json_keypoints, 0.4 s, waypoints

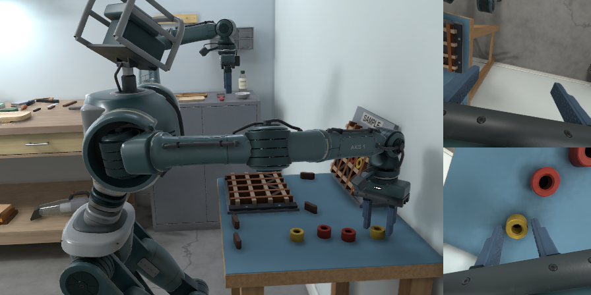R 624 -216 27, 0 0 -100, -71 70 0, 42. L 307 394 281, 0 0 -100, 0 100 0, 110. Base. Camera 235 -1035 491, 3 96 -29, 100 -4 -3
{"right": {"points": [623.9, -215.8, 147.4, 646.0, -238.1, 27.4, 601.8, -194.3, 27.3]}, "left": {"points": [306.7, 393.6, 400.6, 306.7, 458.5, 280.5, 306.9, 328.5, 280.6]}, "base": [0.0, 0.0, 0.000]}

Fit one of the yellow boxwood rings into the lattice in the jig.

{"right": {"points": [624.0, -216.3, 147.3, 632.4, -225.3, 27.3, 615.5, -208.2, 27.3]}, "left": {"points": [306.6, 393.7, 400.4, 306.6, 458.6, 280.4, 306.8, 328.6, 280.5]}, "base": [0.0, -0.2, 0.000]}
